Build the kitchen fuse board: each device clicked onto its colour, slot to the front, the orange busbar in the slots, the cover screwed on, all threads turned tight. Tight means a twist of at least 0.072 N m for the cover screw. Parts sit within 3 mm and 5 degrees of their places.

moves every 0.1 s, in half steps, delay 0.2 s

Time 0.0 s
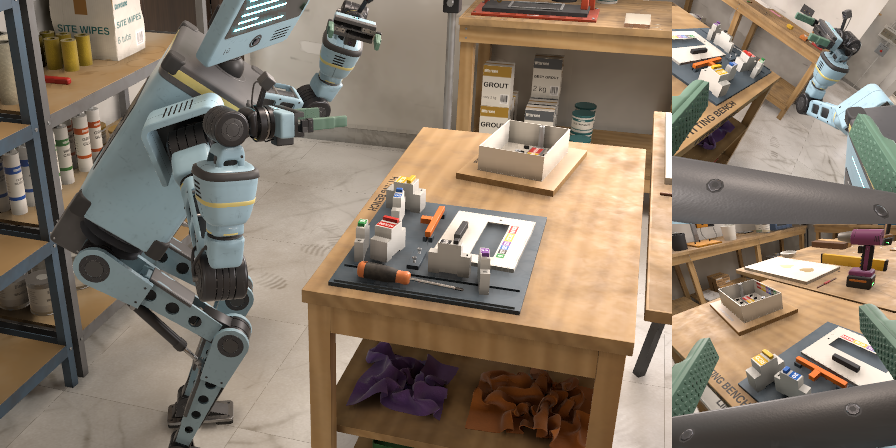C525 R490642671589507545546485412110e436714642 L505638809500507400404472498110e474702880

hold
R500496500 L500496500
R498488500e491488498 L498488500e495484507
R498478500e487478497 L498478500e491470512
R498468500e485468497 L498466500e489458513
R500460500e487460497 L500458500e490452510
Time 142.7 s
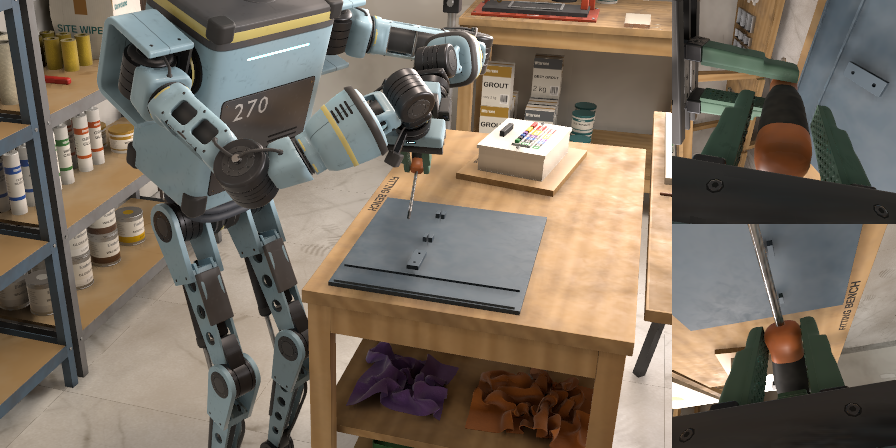C525 R531660652513582556403500523026e455647611 L534657654481562423515579560045e571635767

L498500500500500500460
L498500500500500500460
L500500500500500500463
hold
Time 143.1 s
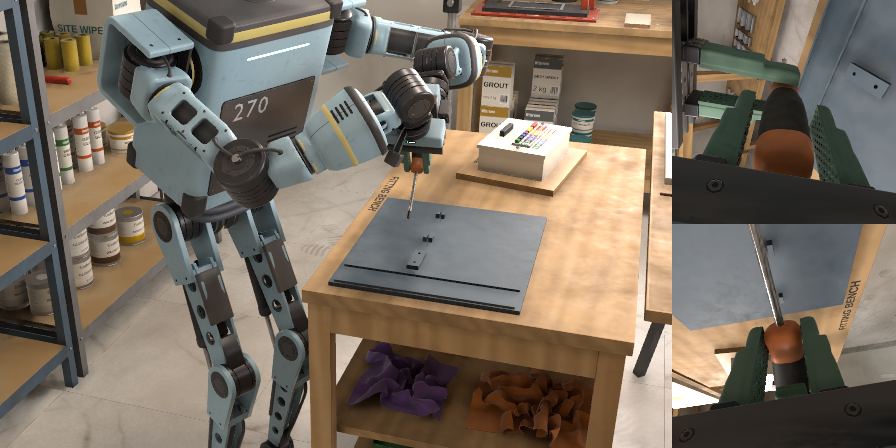C525 R531660652513582556403500523026e455647611 L534657654482561423515579560030e571635767

hold
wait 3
R500500500500500500518
hold
hold
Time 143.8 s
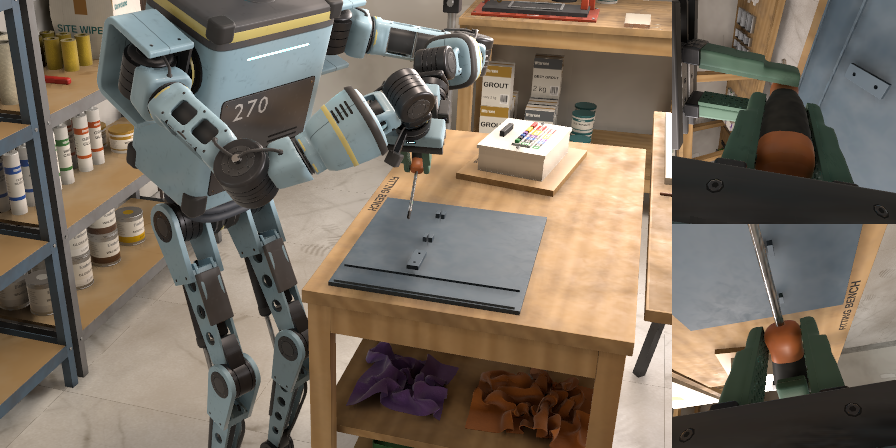C525 R532660652513582556403500523036e455647611 L534657654482562423515579560029e571635767

hold
R499492496
R497478486
R494464475 L506498509501498504500
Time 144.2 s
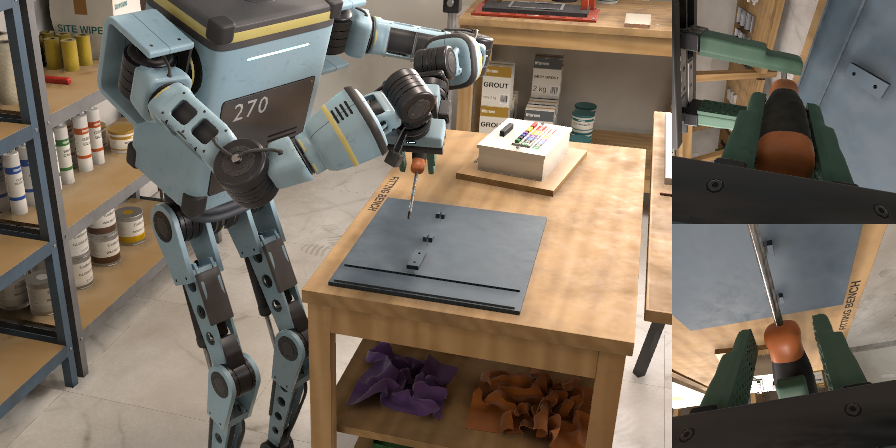C525 R531659652513582556403500523044e455647611 L534657654482562423515579560029e571635767

R492452465e492456475 L516496527506494507500
R490452467e490454476 L532496552512490509500e500474553
R492462475 L548494573518484514500
R497478486 L559492587522480517500
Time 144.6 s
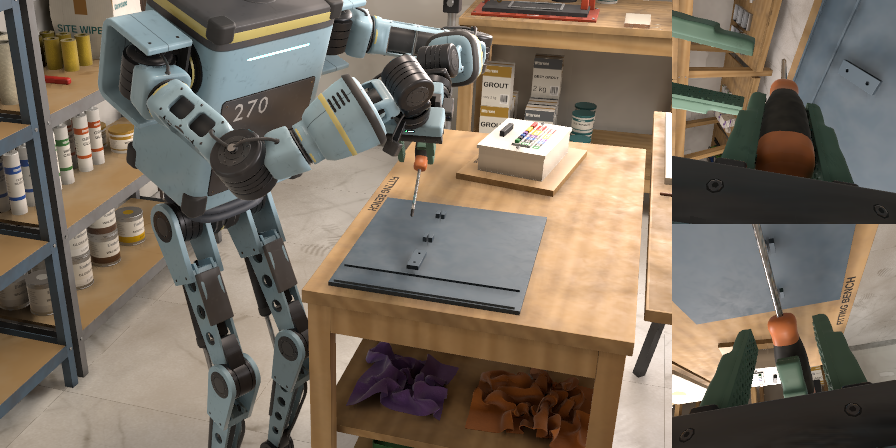C525 R530650646513582556403500523044e454639607 L537656660482564425509577564029e571633773

L562492592522480517500
L563492594522478517500
L563492594524476517500
L563490594524476515500
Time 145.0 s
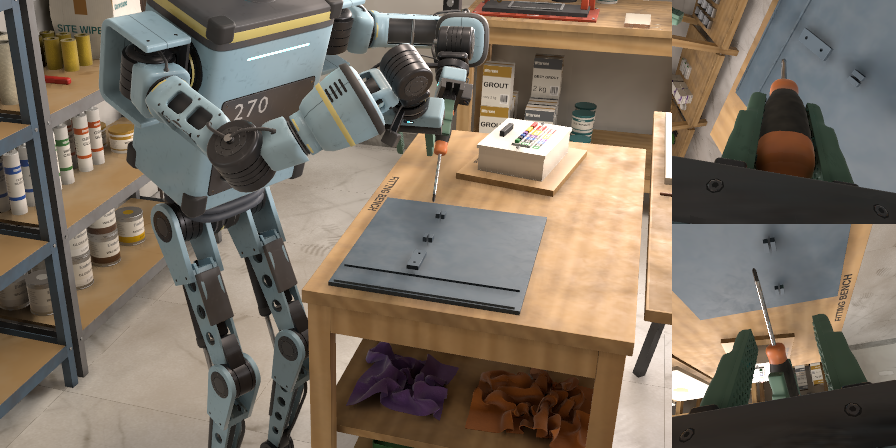C525 R530648644513582556403500522044e454637607 L552654682484574435486563576029e567626792

L562492592522476514500
L562492592522474514500
L563492594524474513500
L563490594523474511500
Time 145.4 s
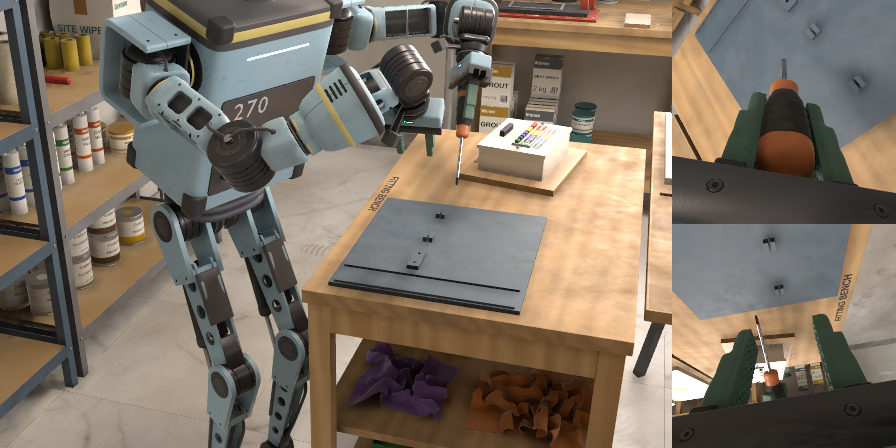C525 R530648644513582556403500522044e454637607 L565652703487583445465548581029e560621806

L563492594523474511500
L562492592521472510500
L563490594521472510500
L563490596522470507500
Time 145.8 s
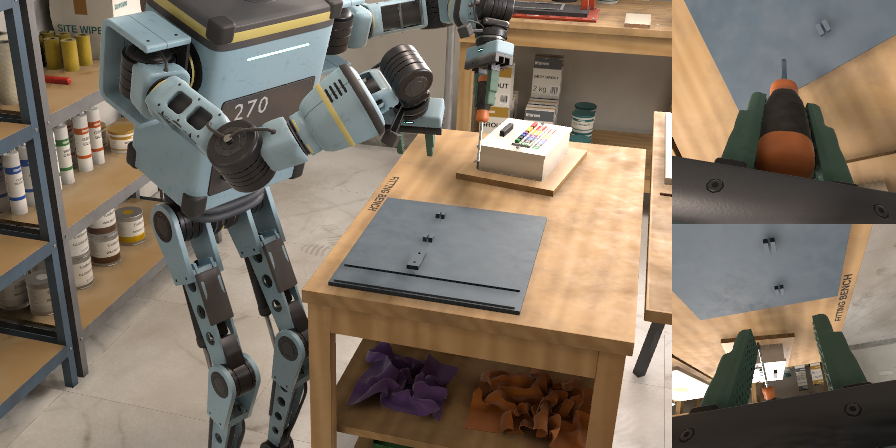C525 R530648644513582556403500522044e454637607 L576650720489589455448533579029e554618815

L563490594522470507500
L562492592520470506500
L565492594520470506500
L565490594519470504500
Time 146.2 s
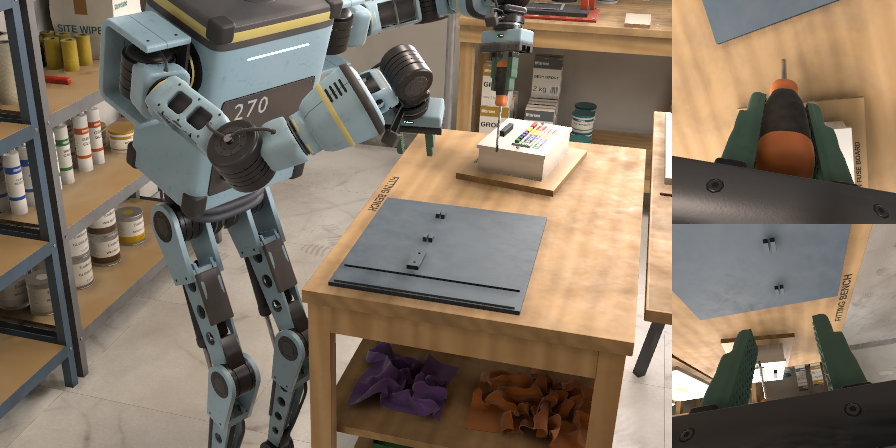C525 R530648644513582556403500522044e454637607 L589648741492594467430518569029e550616820

L563490594521470503500
L563490594521470501500
L565490594521468501500
L565490594520468499500
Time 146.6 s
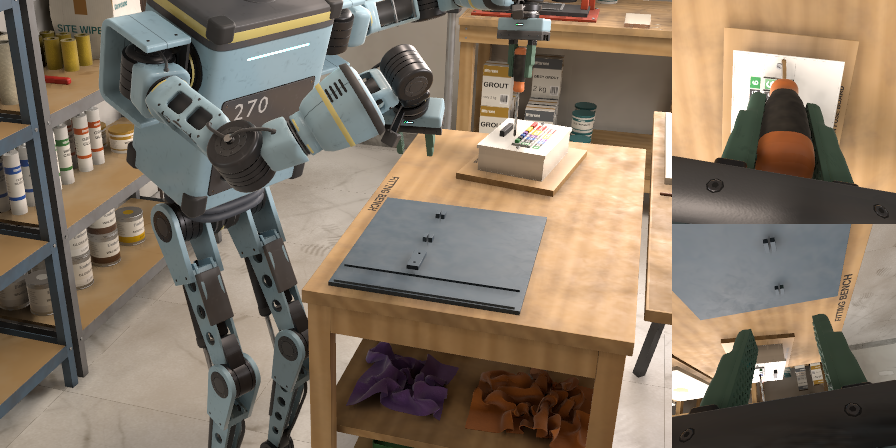C525 R530648644513582556403500522044e454637607 L604646765495598481414506551029e549615820

L563490594518470498500
L562492592518470498500
L561494587518470498500
L549502569516476496500
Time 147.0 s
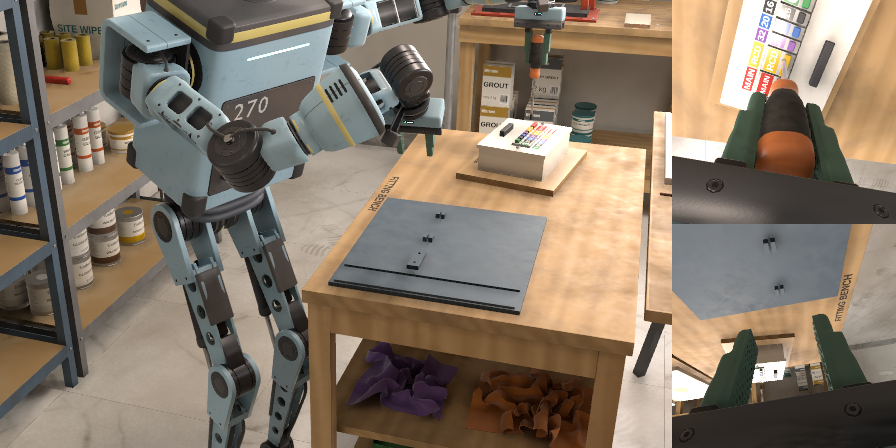C525 R530648644513582556403500522044e454637607 L617644785498600494405500531029e551616818

R500500500 L533516544511486495500
L517518521505470497500
L508510506502436500500
L502502502500410500500
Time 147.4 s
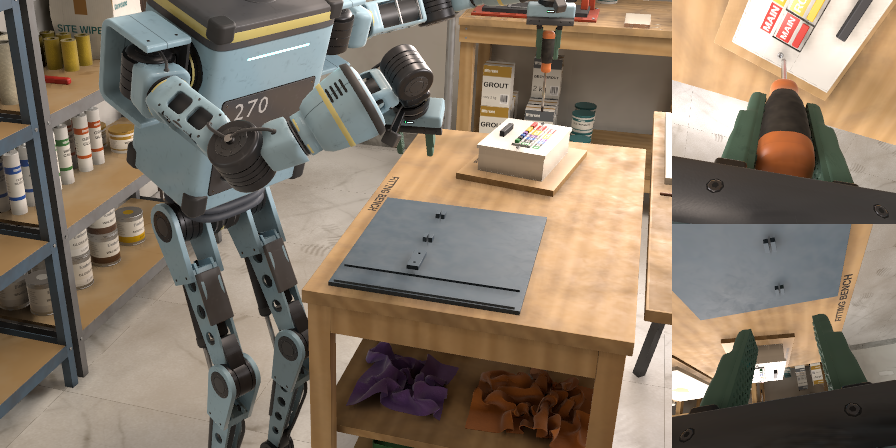C525 R530648644513582556403500522044e454637607 L623646793500600500401500515029e553617815

L500500498500402500500
L500498498500402500500
L500500500500400500500
L500500500498400500500
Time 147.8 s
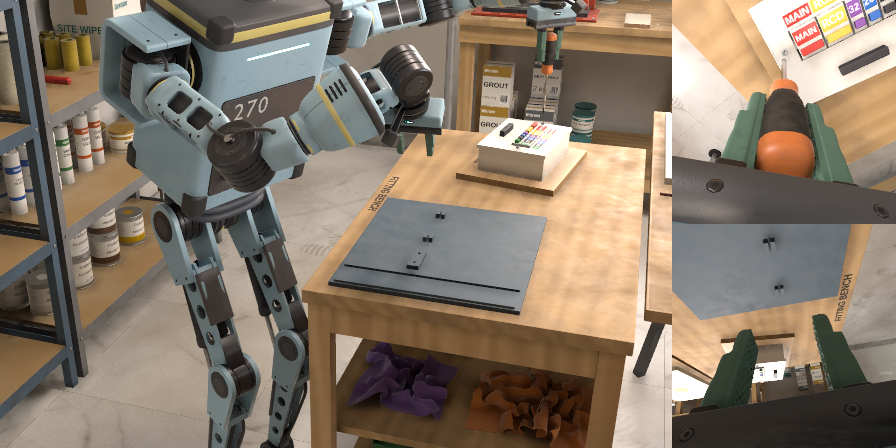C525 R530648644513582556403500522044e454637607 L623646793500600500414500449029e554617815

L500500500498400500500
L500498500500400500500
L500500500500398500500
L500500498500422500500
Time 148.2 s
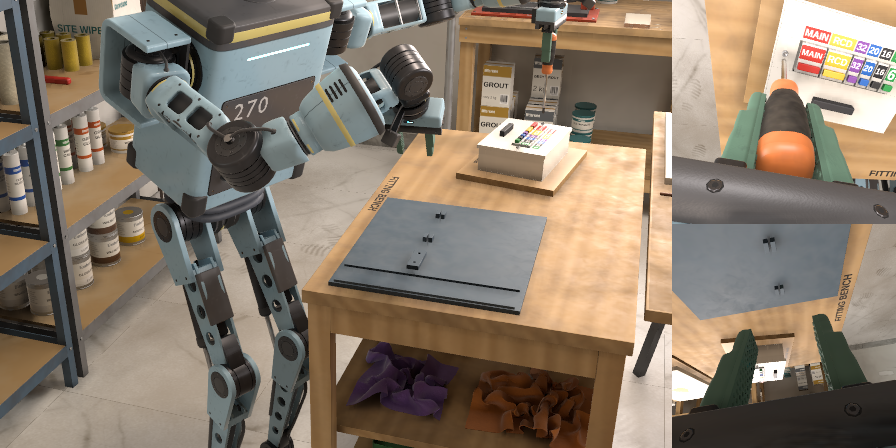C525 R530648644513582556403500522044e454637607 L623646793500600500472500404029e554617815

L500500500500460500500
hold
hold
L500510498
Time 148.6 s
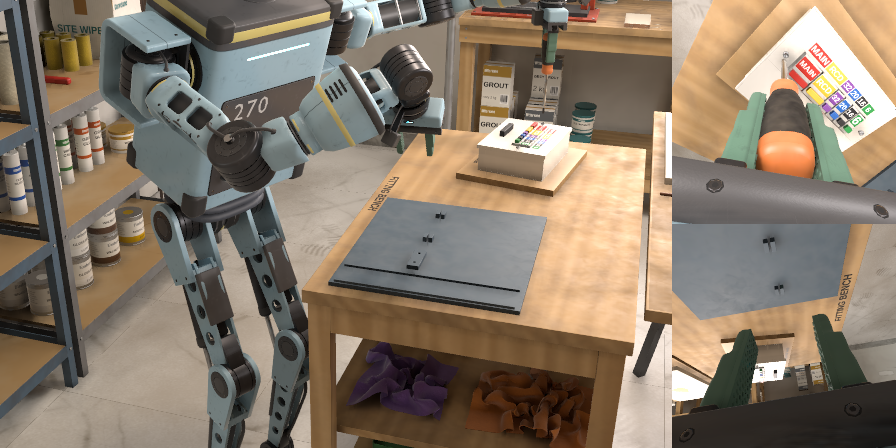C525 R530648644513582556403500522044e454637607 L623646793500600500507500400029e554617815

L499520496
L499522496
L500518498
L500518500
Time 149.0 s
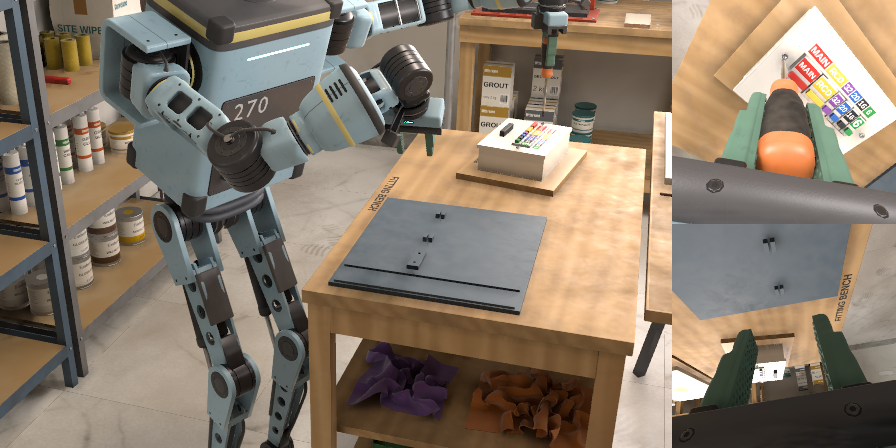C525 R530648644513582556403500522044e454637607 L623650793500600500507500400029e553617816

L500520500
L500514500
hold
hold
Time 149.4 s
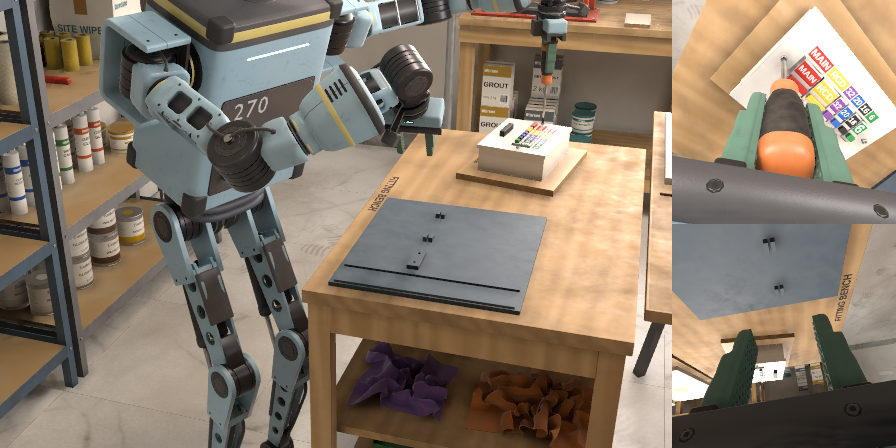C525 R529647644513582556403500522044e454637607 L623653793501600500507500400029e552617817

hold
L502506502500542502500
L502506502500582502500
L500506500502600500500
L500504500502602500500
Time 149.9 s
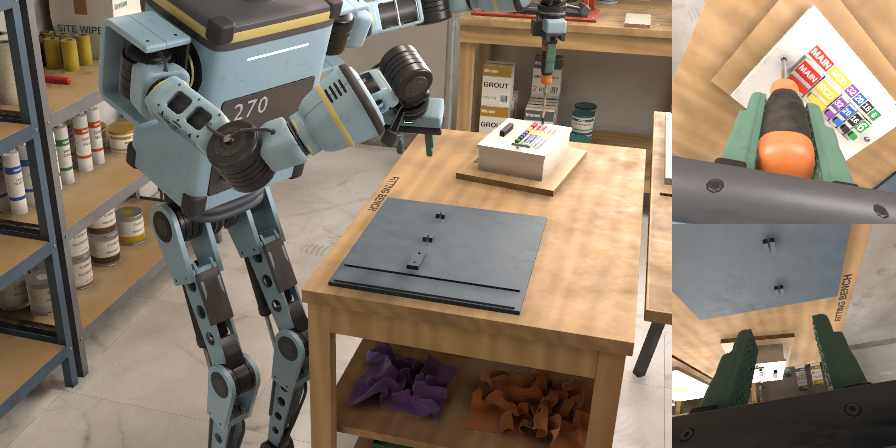C525 R529648644513582556403500522044e454637607 L623653793500600500487500401029e552617817

L501504504500602500500
L501504504500602500500
L502504500502600500500
L502504500502600500500
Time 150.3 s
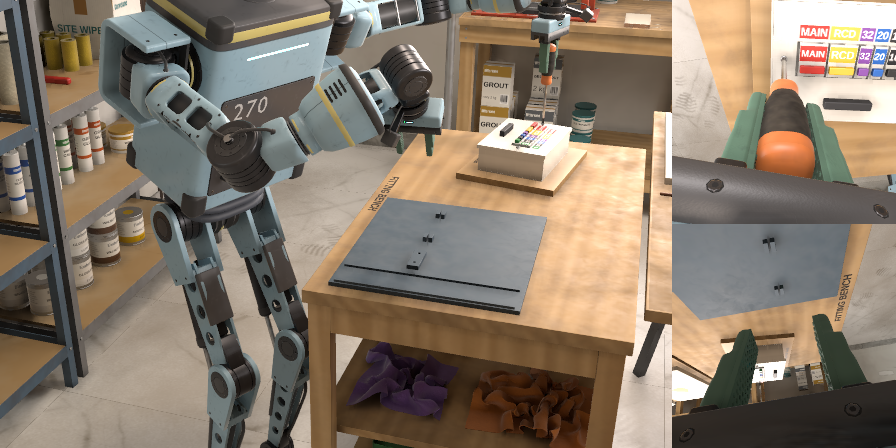C525 R529648644513582556403500522044e454637607 L623653793500600500423500436029e552617817

L502504500502600500500
L502504502500600500500
L502504502500600500500
L502504498502602500500
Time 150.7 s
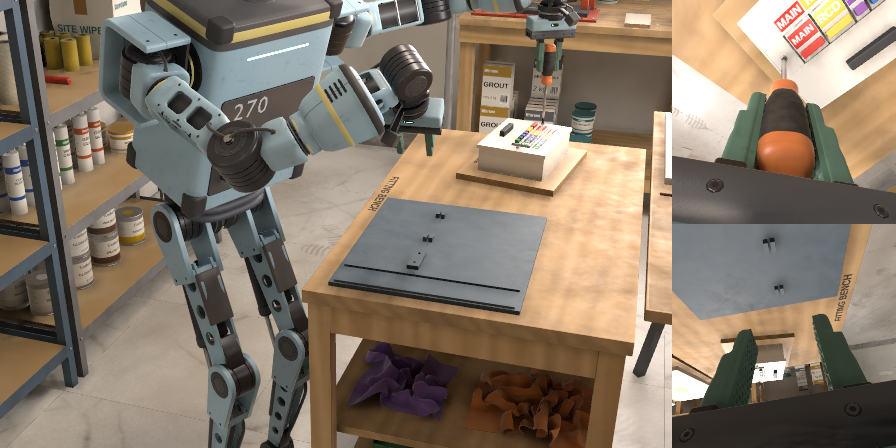C525 R529648644513582556403500522044e454637607 L623653793500600500400500504029e552617817

L502504498502600500500
L502504502500602500500
L502504500500600500500
L502504498502594500500
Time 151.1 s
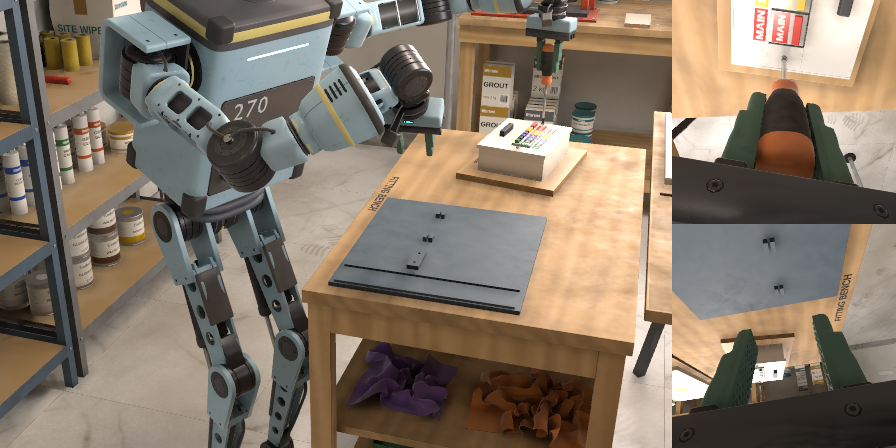C525 R529648644513582556403500522044e454637607 L623653793500600500436500577029e553617816

L502504498502562500500
hold
hold
hold
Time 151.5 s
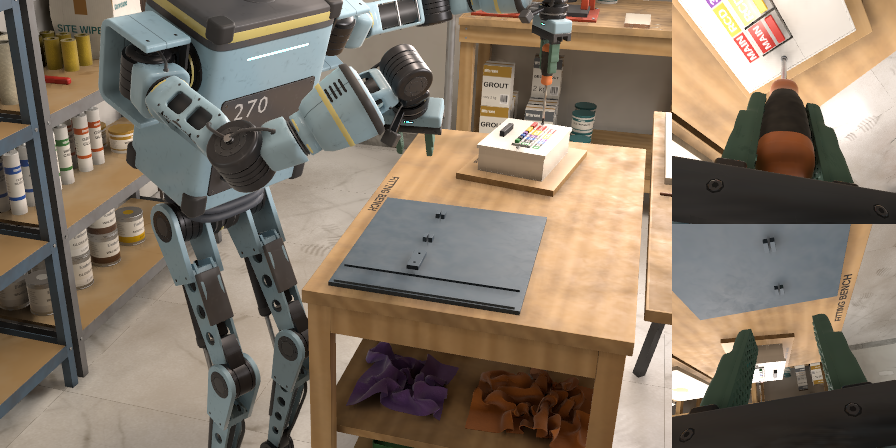C525 R529648644513582556403500522044e454637607 L623653793500600501475500597029e553617816

L500496500
L500490500500494500500
L502490502498456500500
L500496502498414500500
L498500500500396500500
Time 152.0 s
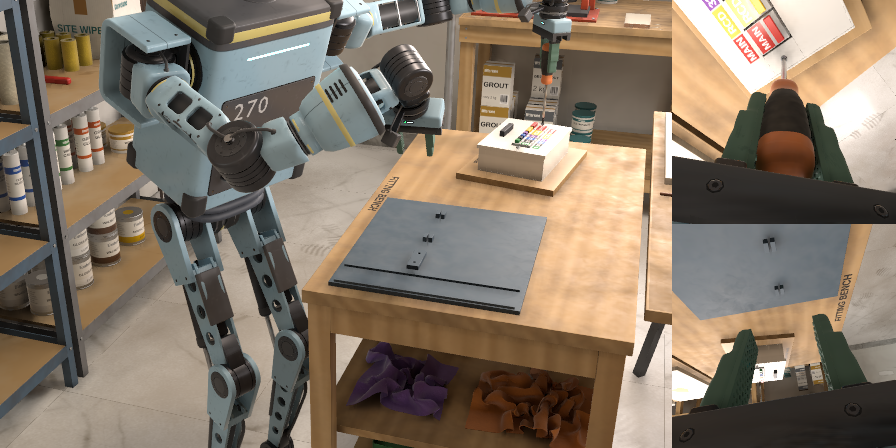C525 R530648644513582556403500522044e454637607 L624652793500600500463500593029e553617816

L498500500500394500500
L500498498500392500500
L500498502498390500500
L498500502498390500500
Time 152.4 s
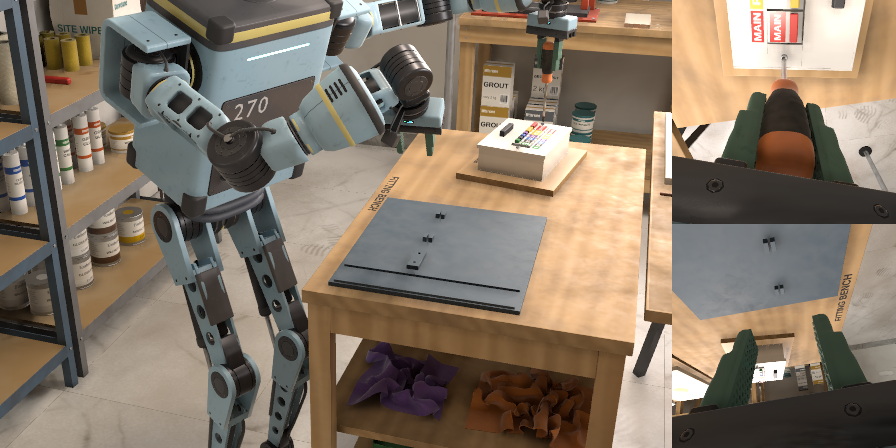C525 R530647644513582556403500522044e454637607 L623652793500600500408500540029e553617816

L498500498500392500500
L498500498500392500500
L500500502498392500500
L500500502498390500500
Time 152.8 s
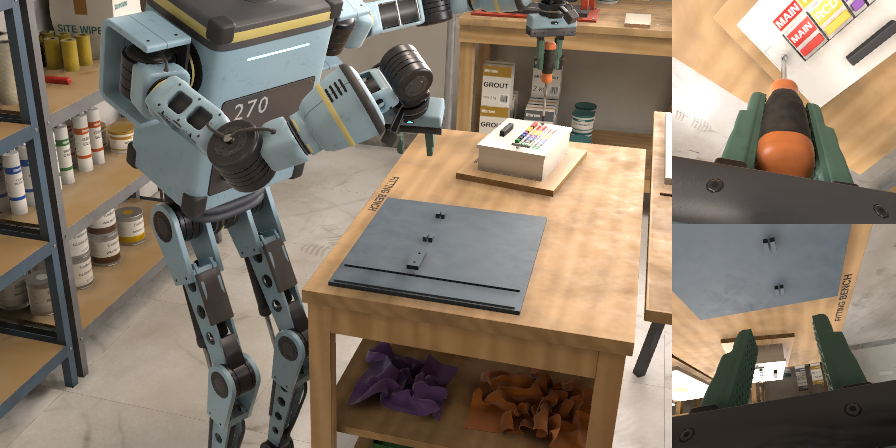C525 R530647644513582556403500522044e454637607 L623652793500600500404501471029e553617816

L500500498500390500500
L498500498500392500500
L500498498500392500500
L500498500498390500500
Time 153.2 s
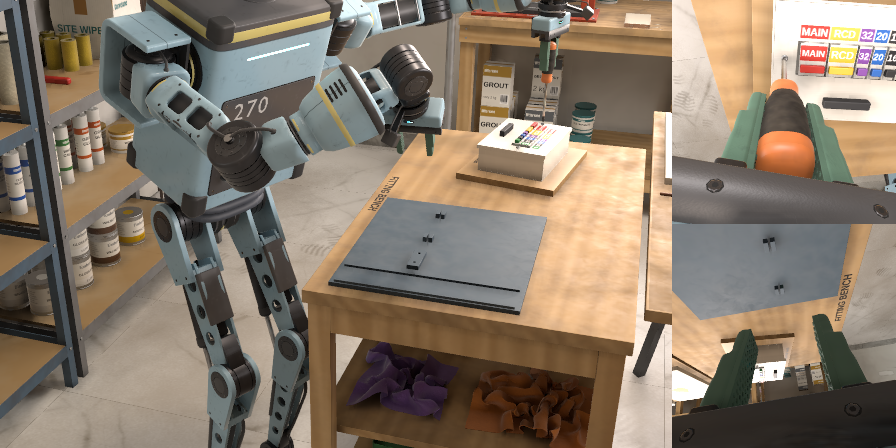C525 R530648644513582556403500522044e454637607 L623652793501600500455501411029e552617817

L502500500498392502500
L502500500500390502500
L500500498500390500500
L500500498500392500500
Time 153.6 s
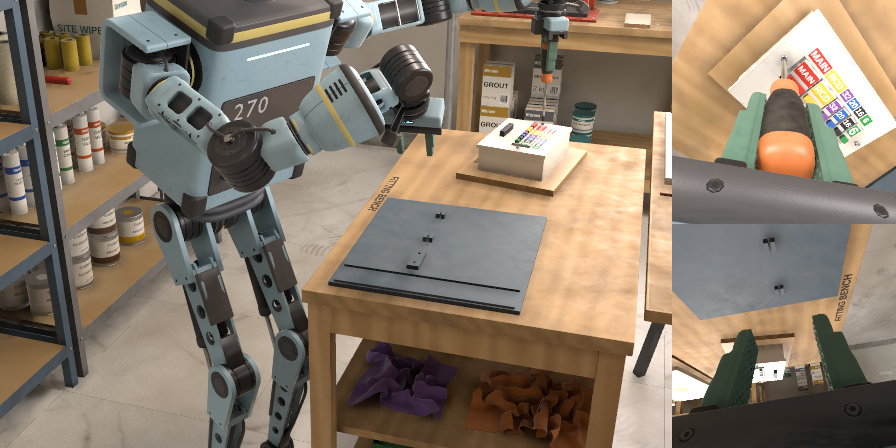C525 R529648644513582556403500522044e454637607 L623652793500600500533500406029e553618816

L498500502498392500500
L498500500498392500500
L500498498500392500500
L503500497500392502500
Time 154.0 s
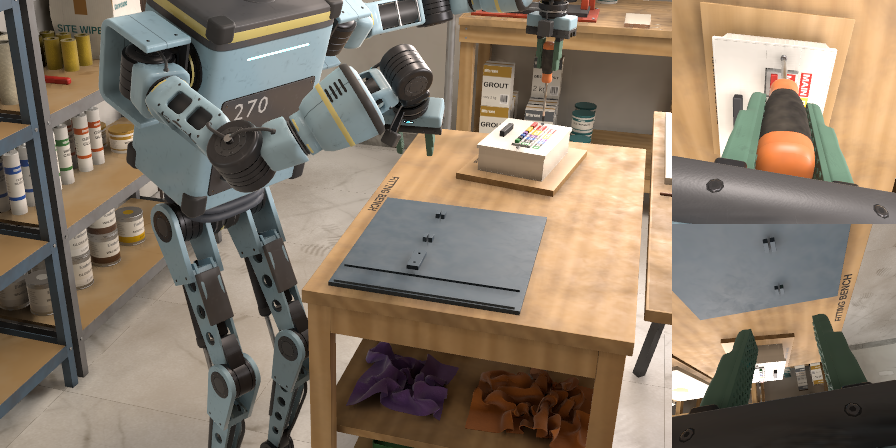C525 R530648644513582556403500522044e454637607 L623652793500600500595500468029e553617817

L500500498500398500500
L500500498500436500500
L498502498500476500500
L500508498
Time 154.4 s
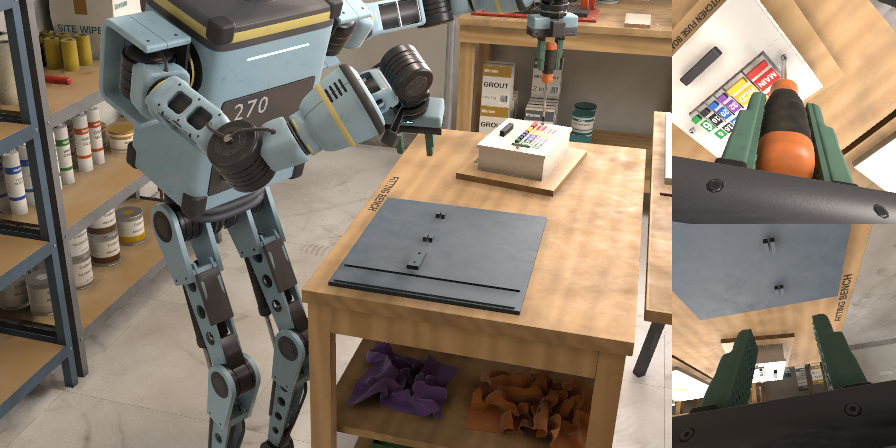C525 R530648644513582556403500522044e454637607 L623652792500600501594499534029e553618816

L500514500500508500500
L500510500500544500500
L498506500498584500500
L500506498500606502500
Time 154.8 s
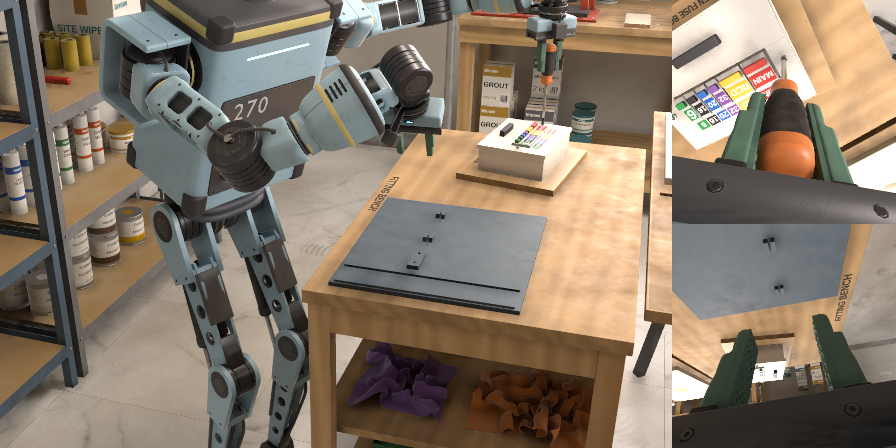C525 R529647644513582556403500522044e454637607 L623653792501600501597499523029e552617817

L502506498500610502500
L502506498500610502500
L498506502498612500500
L500506502498610500500
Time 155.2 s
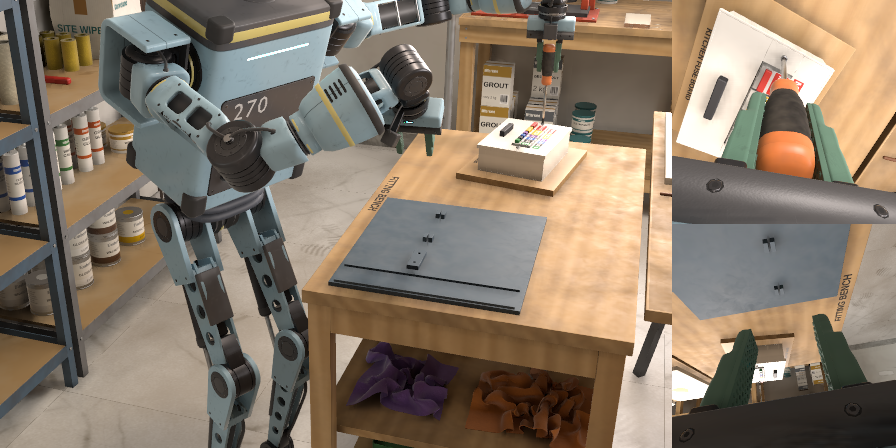C525 R529648644513582556403500522044e454637607 L623653792500600501590500457029e553618816

L500506500500610500500
L500506498502610500500
L500506500500612500500
L502506500500610502500
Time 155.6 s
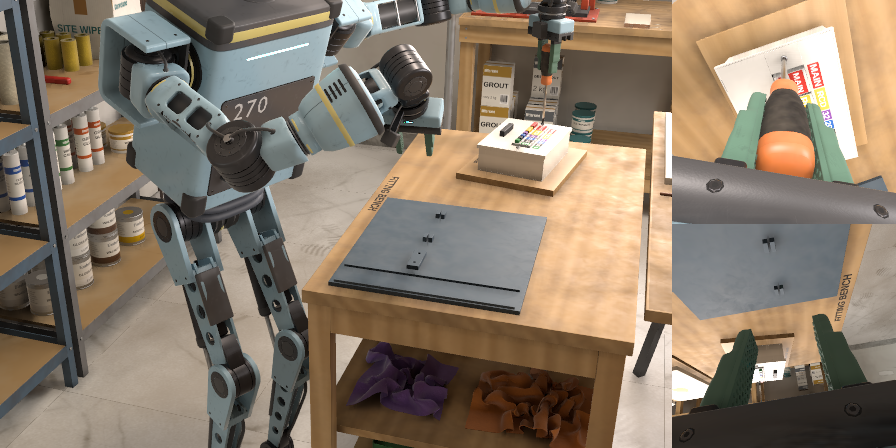C525 R529648644513582556403500522044e454637607 L623653792501600500531500405029e552617817

L504506499500610502500
L502506500500610500500
L502506500500612500500
L502506500500612500500
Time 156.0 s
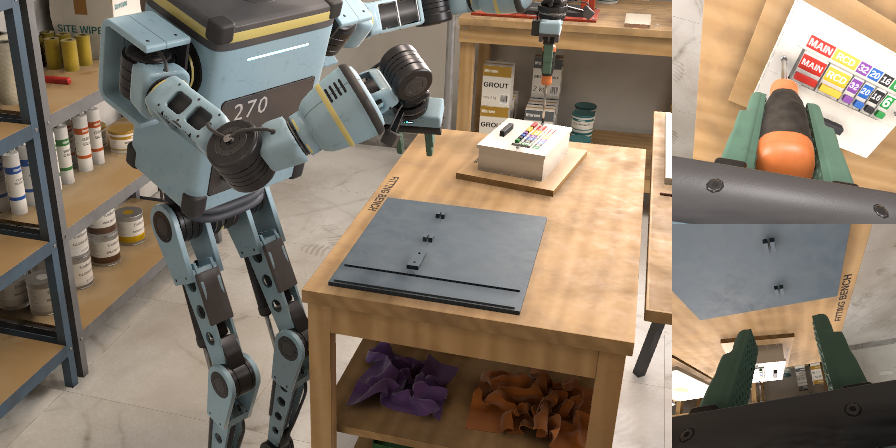C525 R529648644513582556403500522044e454637607 L623653793500600501445501417029e553617816

L502506500500610500500
L502506498500610500500
L502506498500610500500
L502506502498612500500
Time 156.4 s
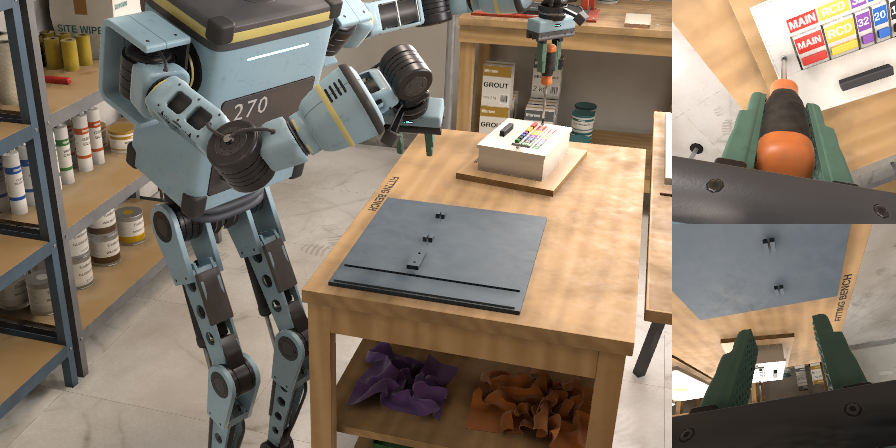C525 R529648644513582556403500522044e454637607 L623653793500600501402501482029e553617817

L502506502498612500500
L502506498500610500500
L502506498500610500500
L502506498500610500500
